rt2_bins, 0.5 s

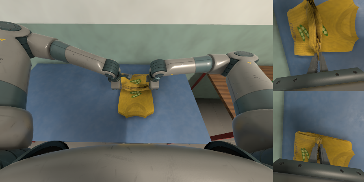R 536 -104 163, 30 0 -95, -95 -1 -30, 9. L 536 122 163, 30 0 -95, -95 -1 -30, 8. Base. Head 0 56. Camera 128 0 712, 56 0 -83, 0 -100 0

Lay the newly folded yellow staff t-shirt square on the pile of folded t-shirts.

0 99 128 102 128 120 128 243 98 127 102 128 120 128 246 128 128 128 128 128
